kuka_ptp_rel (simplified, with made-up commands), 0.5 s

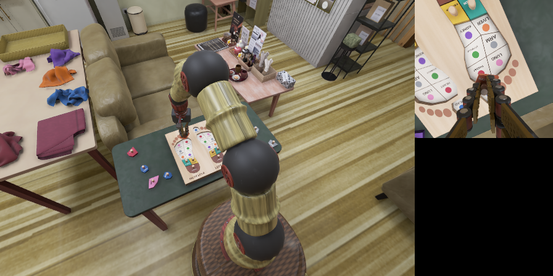R joints 5 29 31 82 0 37 25, 643 -46 105, 0 0 -100, 50 87 0, 11. Torso joints 287. Base. Camera 42 155 967, 48 -28 -83, -50 -87 0

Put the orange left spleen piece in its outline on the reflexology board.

PTP_REL {A1 8.48, A2 -5.66, A3 3.07, A4 7.04, A5 0.18, A6 -4.70, A7 -31.19}
GRIP(7.3)
